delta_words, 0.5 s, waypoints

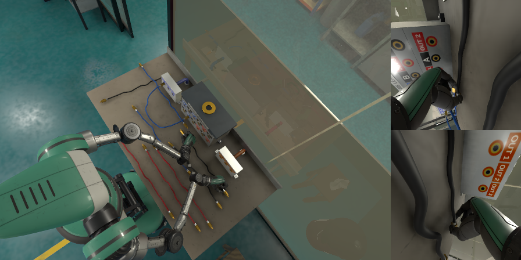R 289 1342 140, 52 59 -62, 76 0 64, 7, tips 15 31 124, 15 62 125, 6 43 74, -10 41 66, -21 39 60. L 54 1342 477, -42 59 69, -85 0 -52, 7, tips 15 -31 124, 16 -62 125, 6 -43 74, -10 -40 66, -21 -39 60. Base. Camera 1354, 8 93 36, 100 -9 0

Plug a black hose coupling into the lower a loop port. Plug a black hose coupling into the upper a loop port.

R right 4 down 1 near 5 tipaway 0 close 5t500505498i500495499m500500499r500500498l500500499 L left 3 down 2 away 6 tipaway 0 close 1t500498499i500502499m500500500r500500500l500500500 B500500500
